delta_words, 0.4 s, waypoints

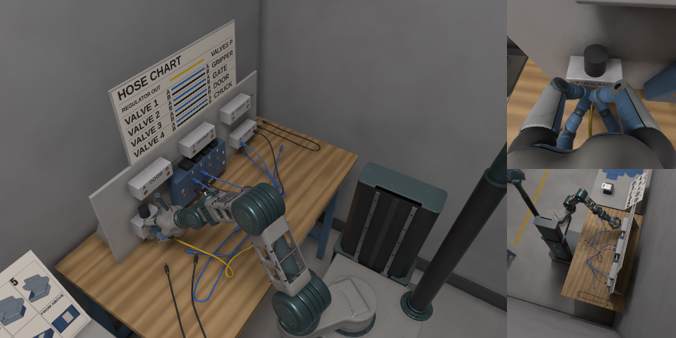R -319 1021 802, -67 65 36, 74 54 40, 12, tips 0 -11 151, 5 0 149, 0 20 156, -13 0 153. Base. Camera 1146, 1 69 73, 100 -1 0

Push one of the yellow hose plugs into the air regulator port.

R left 5 up 2 away 4 tipaway 5 tipleft 9 close 12t500511493i485500489m500466477r526500481
